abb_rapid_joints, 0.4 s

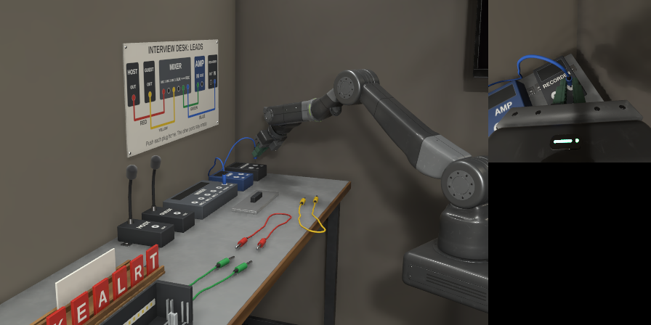R joints 4 69 33 5 33 -7, 938 -116 890, 71 0 -71, 0 -100 0, 11. Torso joints 394. Base. Camera -569 1371 1342, 71 -67 -22, -68 -73 0
MoveAbsJ [4.0,68.7,33.0,5.0,33.1,-6.8], vmax, fine, tool0;
g_MoveTo 10.6;
Set_torso [394.4];
Set_base [0.0,0.0,0.0];

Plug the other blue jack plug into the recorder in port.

MoveAbsJ [4.0,69.2,33.0,5.0,32.7,-6.9], vmax, fine, tool0;
g_MoveTo 0.0;
Set_base [-0.2,0.1,0.0];
